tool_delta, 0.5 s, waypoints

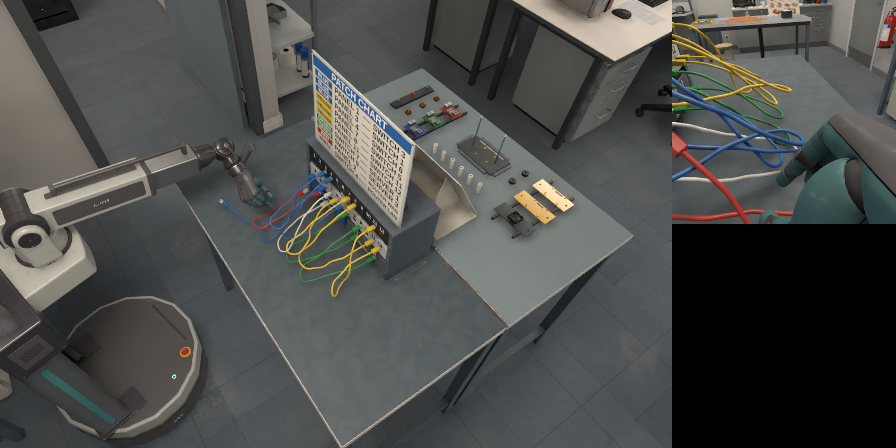R -227 1295 1061, 64 77 5, 9 -1 -100, 10, tips 15 28 122, 15 68 123, 6 37 87, -8 32 78, -18 32 70. Base. Camera 1400, 0 80 59, 100 0 0

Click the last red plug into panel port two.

R518496558495510507501t500500500i500500500m500500500r500500500l501500500 B500500500
